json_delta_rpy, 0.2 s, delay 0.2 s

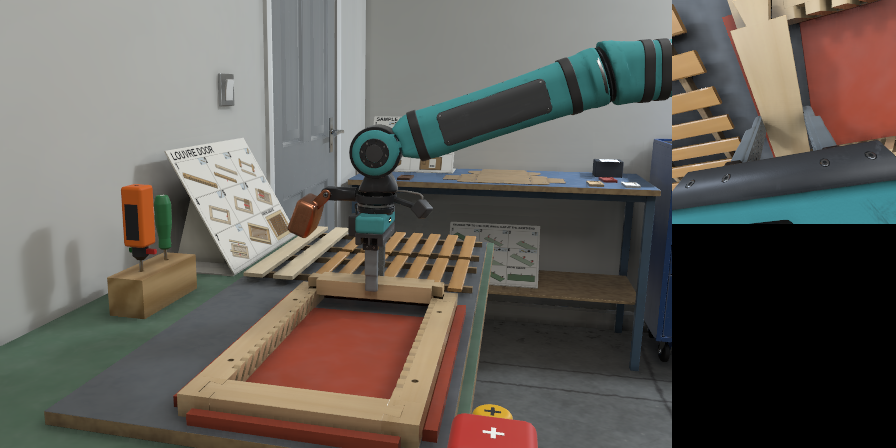R 680 -52 68, 0 -1 -100, 18 98 -1, 49. Camera 662 1038 387, 8 -98 -20, -100 -8 0

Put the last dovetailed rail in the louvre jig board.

{"arm": {"position": {"x": -0.1, "y": 0.1, "z": -2.8}, "grip": 0.36}}
